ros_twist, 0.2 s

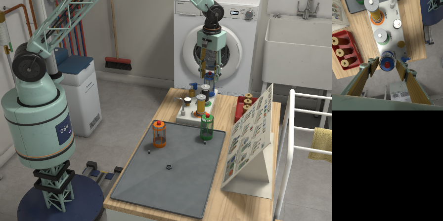R 761 427 149, 0 0 -100, -93 38 0, 68. Base. Camera 1035 -1215 1035, -25 79 -55, 96 29 -2

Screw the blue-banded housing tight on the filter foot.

twist: {linear: {x: 0.002, y: 0.000, z: -0.001}, angular: {x: 0.00, y: 0.00, z: 1.48}}
gripper: {position: 0.068}
cmd_vel: {linear: {x: 0.000, y: 0.000}, angular: {z: 0.00}}
